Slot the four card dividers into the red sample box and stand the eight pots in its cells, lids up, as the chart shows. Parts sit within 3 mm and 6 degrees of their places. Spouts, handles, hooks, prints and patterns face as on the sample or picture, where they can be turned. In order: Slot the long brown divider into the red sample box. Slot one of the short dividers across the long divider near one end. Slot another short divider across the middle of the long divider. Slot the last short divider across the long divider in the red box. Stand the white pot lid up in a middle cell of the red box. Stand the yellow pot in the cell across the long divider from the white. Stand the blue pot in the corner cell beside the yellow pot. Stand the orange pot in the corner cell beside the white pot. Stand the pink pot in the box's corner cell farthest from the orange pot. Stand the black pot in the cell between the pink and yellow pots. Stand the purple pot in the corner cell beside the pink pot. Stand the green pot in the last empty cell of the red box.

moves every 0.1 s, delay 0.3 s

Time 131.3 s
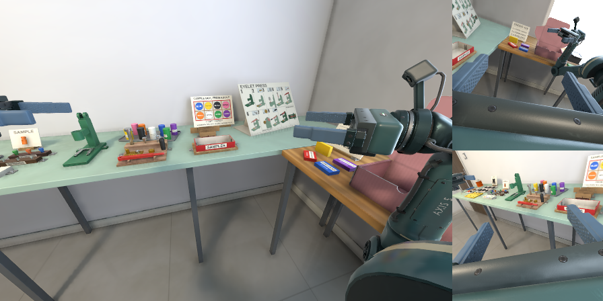C526 R538522329417508555555499583110e592593300 L421514322592507538539493408110e381563247 E477527

hold
R500498500 L500498500
R500494500e500494500 L500494500e500494500
R500489500e499489499 L500489500e500488500
R500484500e499484499 L500483500e500483500
R500479500e501479501 L500479500e500479501
R500474500e504473503 L500474500e500476502
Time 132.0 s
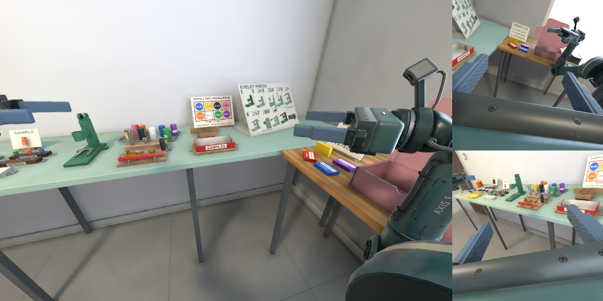C526 R538522329417508555555499583110e593593300 L421514322592507538539493408110e381563247 E477527

R500476500e503476502 L500476500e500478501
R500479500e501480500 L500480500e500480500
R500481500e499481500 L500482500e500481500
R500480500e500480500 L500480500e500480500
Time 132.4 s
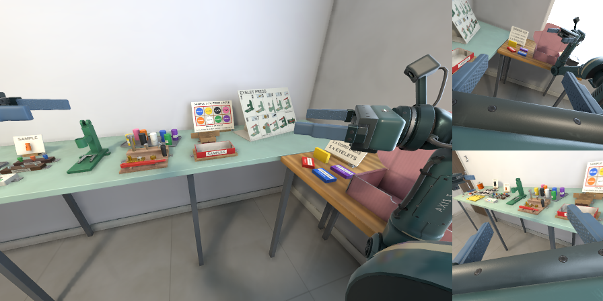C526 R538520329417508555555499583110e593592301 L421512322592507538539493408110e381563248 E477527

R500481500e499482499 L500481500e500481500
R500481500e499481499 L500481500e500480500
R500480500e499480500 L500480500e500480500
R500480500e500480500 L500479500e500480500
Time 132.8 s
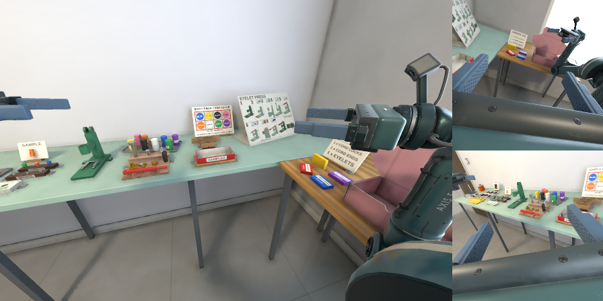C526 R538520329417508555555499583110e594592301 L421512322592507538539493408110e381563248 E477527

R500480500e500480500 L500480500e500480500
R500480500e500480500 L500480500e500480500
R500479500e500479500 L500479500e500479500
R500479500e500479500 L500479500e500479500
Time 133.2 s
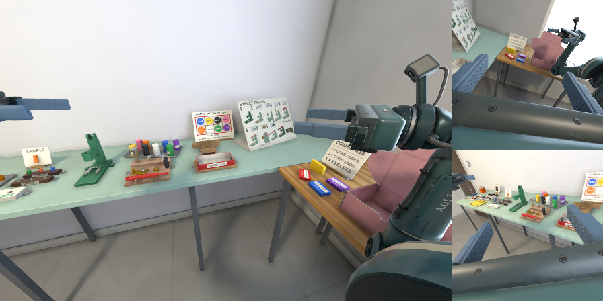C526 R538520329417508555555499583110e593592301 L421513322592507538539493408110e381563248 E477527

R500480500e499481500 L500481500e500480499
R500482500e498482499 L500482500e500481499
R500485500e496485498 L500484500e500483498
R500489500e496490497 L500489500e500487498
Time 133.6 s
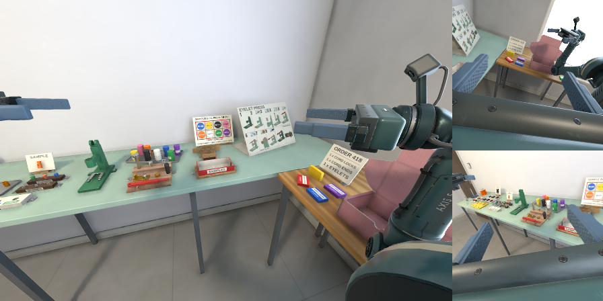C526 R538520329417508555555499583110e594592301 L421513322592507538539493408110e381563248 E477527

L500495500
hold
hold
hold
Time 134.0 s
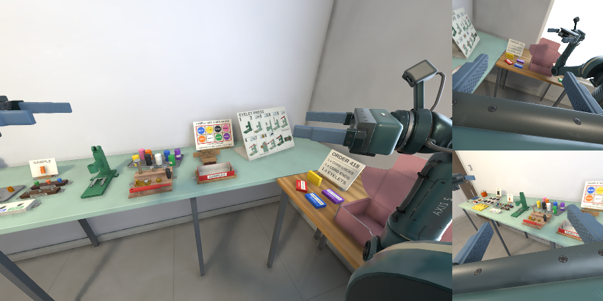C526 R538522329417508555555499583110e592593300 L421515322592507538539493408110e381563247 E477527

hold
L500500500
B503501500
B508504499
B514508498
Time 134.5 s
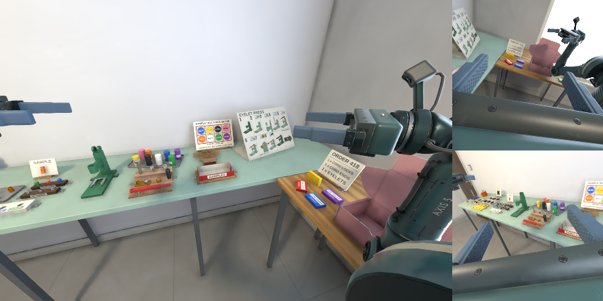C526 R538522329417508555555499583110e592593300 L421514322592507538539493408110e381563247 E477527

B521511497
B528514496
B534517494
R499500501 B538520494
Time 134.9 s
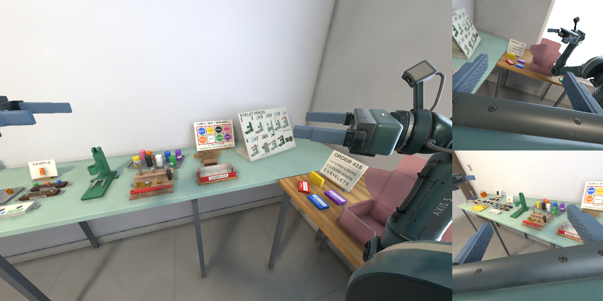C526 R538522329417508555555499583110e593593300 L421514322592507538539493408110e382563247 E477527

B543523493
B548525493
B553527492
B556528492
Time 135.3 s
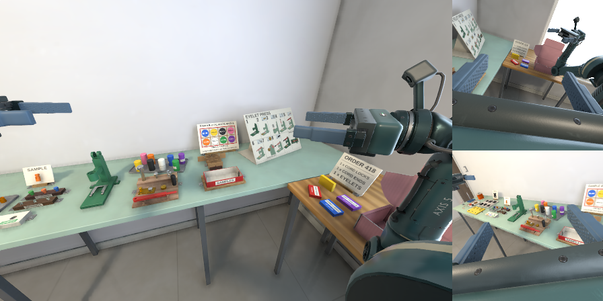C526 R538522329417508555555499583110e592593300 L421514322592507538539493408110e381563248 E477527

B558530491
B560531491
B562532491
B562531491
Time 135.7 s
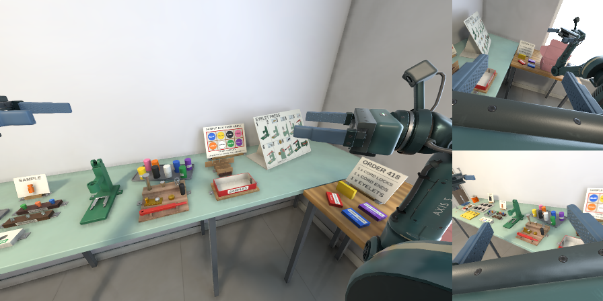C526 R538522329417508555555499583110e592593300 L421514322592507538539493408110e381563247 E477527

B562531490
B561531490
B559531491
B558530491
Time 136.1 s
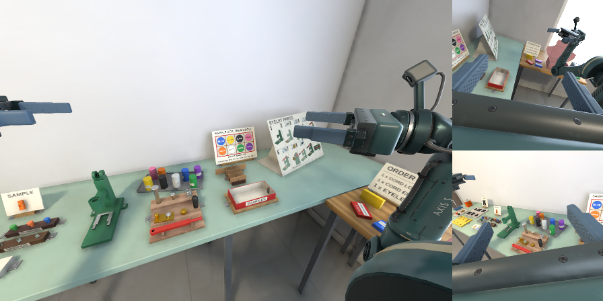C526 R538522329417508555555499583110e592593300 L421514322592507538539493408110e381563247 E477527

B555528492
B551526493
B547525493
B543522493
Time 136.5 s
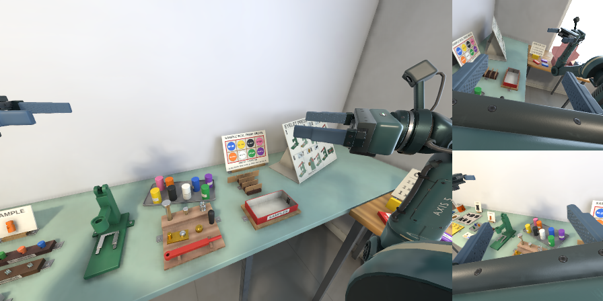C526 R538522329417508555555499583110e595593298 L421515322592507538539493408110e384563245 E477527

B538519494
B532517495
B527514496
B521511497
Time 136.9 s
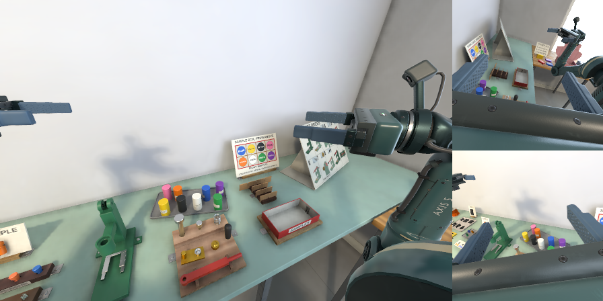C526 R538522329417508555555499583110e593593300 L421515322592507538539493408110e382563247 E477527

B514507498
B507504499
hold
hold
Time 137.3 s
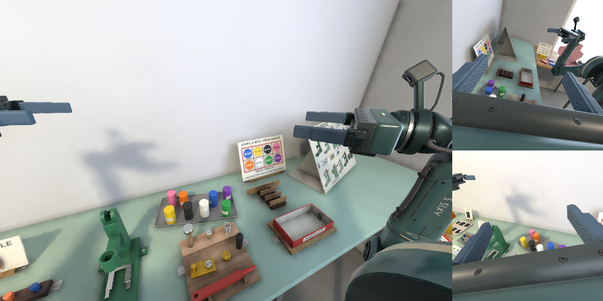C526 R538522329417508555555499583110e593593300 L421515322592507538539493408110e382563247 E477527

hold
hold
hold
hold
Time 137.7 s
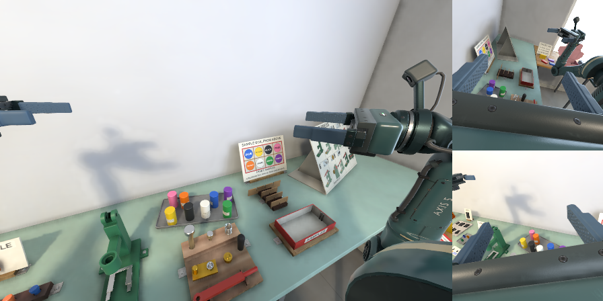C526 R538522329417508555555499583110e592593300 L421514322592507538539493408110e381563248 E477527

E499501
E489516
E471541
E455563
E452568
E464550
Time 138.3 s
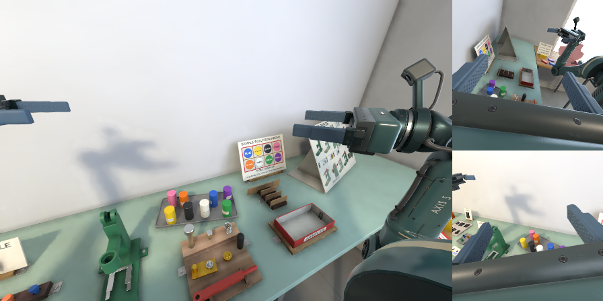C527 R537522329416508554554499584110e591592301 L420514321592507539540493409110e381563246 E476528

hold
hold
hold
hold
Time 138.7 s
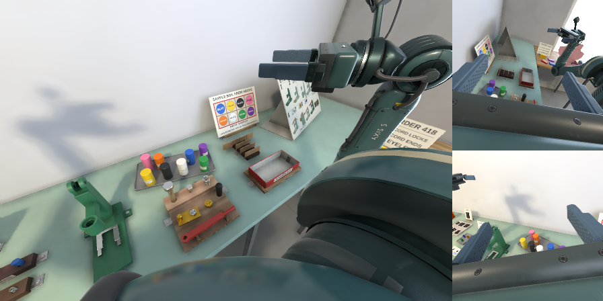C543 R517516337407508537537499593110e575587320 L404508306582507557557493418110e380557225 E465544

hold
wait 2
R499499499500499500500
R496496497501497501500
R491492494502494503500
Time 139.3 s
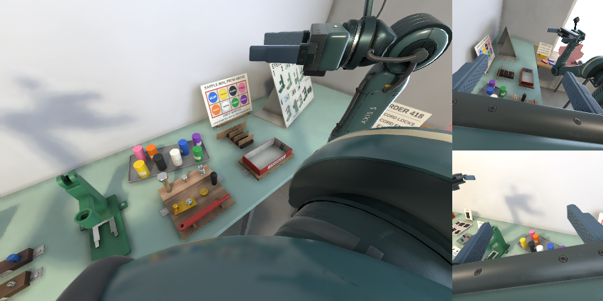C544 R515516338407508535535499594110e574586322 L402508305581507558558493419110e380556223 E464545

R486487489503490505500e499496504
R483482484503486506500e500493506
R481477481503484508500e498491508
R480473478503482510500e497490509
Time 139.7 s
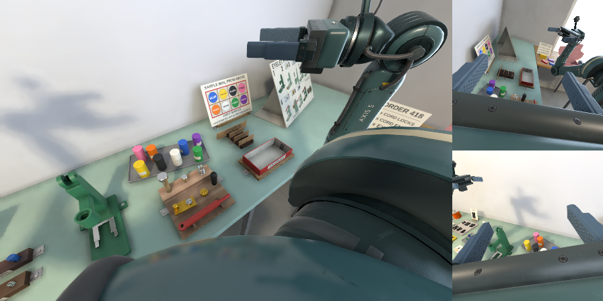C544 R512513336404504529529498596110e573586323 L402508305581507558558493419110e380556223 E464545

R480470475501479511500e496489510
R481467474499478513500e495488511
R484463476497478515500e496487511
R486461480493478516500e496486511
